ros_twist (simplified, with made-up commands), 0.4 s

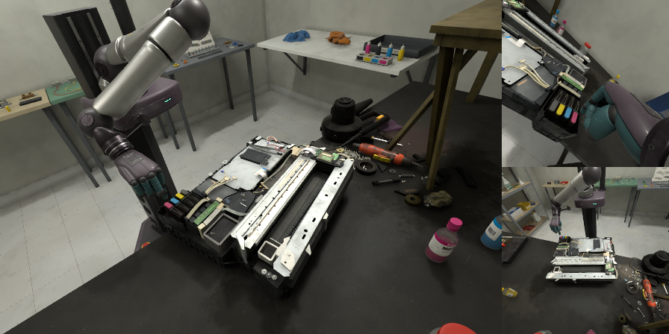R 450 -190 140, 21 0 -98, 98 -1 21, 0, tips 21 45 85, 16 53 126, 6 44 74, -10 40 66, -23 39 60. Base. Camera 954 -385 583, -53 57 -63, 79 61 -11

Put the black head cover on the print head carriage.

twist: {linear: {x: 0.000, y: 0.000, z: 0.000}, angular: {x: 0.00, y: 0.00, z: 0.00}}
gripper: {position: 0.070}
thumb: {thumb_x: -0.010, thumb_y: -0.134, thumb_z: 0.064}
index: {index_x: 0.000, index_y: 0.101, index_z: -0.013}
middle: {middle_x: 0.000, middle_y: 0.000, middle_z: 0.000}
ring: {ring_x: 0.000, ring_y: 0.000, ring_z: 0.000}
little: {little_x: 0.003, little_y: 0.001, little_z: 0.000}
cmd_vel: {linear: {x: 0.000, y: 0.000}, angular: {z: 0.000}}
